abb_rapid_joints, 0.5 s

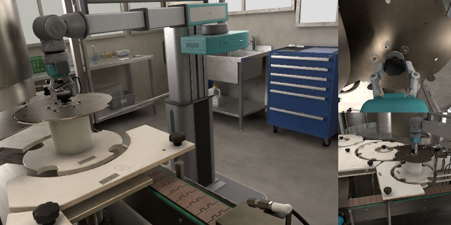R joints 76 235 245 0 -90 103, 284 -929 169, 1 1 -100, -2 100 1, 45. Torso joints 914. Camera 1140 -1210 371, -75 59 -32, 64 77 -8
MoveAbsJ [75.9,234.9,245.3,0.5,-90.4,103.2], vmax, fine, tool0;
g_MoveTo 44.8;
Set_torso [913.8];

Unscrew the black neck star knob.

MoveAbsJ [76.0,234.9,244.8,0.4,-90.4,47.3], vmax, fine, tool0;
g_MoveTo 35.0;
